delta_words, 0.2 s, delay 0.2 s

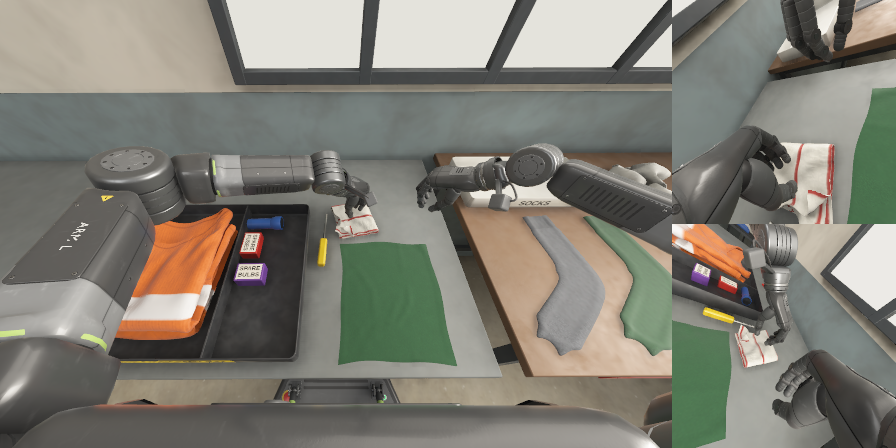R 237 434 387, -11 99 9, -81 -14 57, 10, tips 15 34 124, 21 59 125, 4 59 126, -13 60 122, -28 62 109. L 55 501 427, -1 100 -2, -63 -2 -78, 25, tips 15 -27 124, 21 -67 125, 4 -66 125, -13 -67 122, -27 -69 109. Base. Head 0 50. Camera 561, 0 80 60, 100 0 0

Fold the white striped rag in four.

R right 0t500500500i500500501m500500500r500500500l500500500 L left 3 down 26 near 3 ccw 3 close 1t500500500i500500500m500500500r500500500l500500500 B500500500
